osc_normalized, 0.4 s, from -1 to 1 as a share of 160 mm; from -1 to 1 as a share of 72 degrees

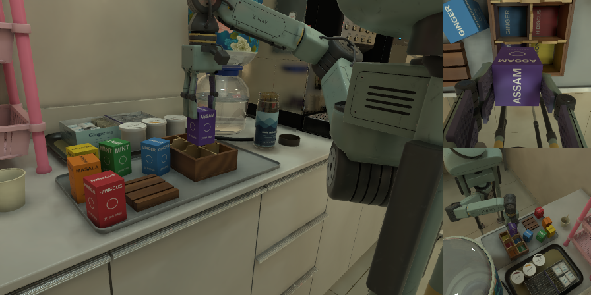R 608 88 175, 0 -1 -100, 7 -100 1, 51. Base. Camera 7 463 320, 76 -56 -33, -58 -81 5

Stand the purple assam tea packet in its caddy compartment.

[-0.020, 0.033, -0.002, -0.001, 0.000, 0.008, 0.17, 0.000, 0.000, 0.000]
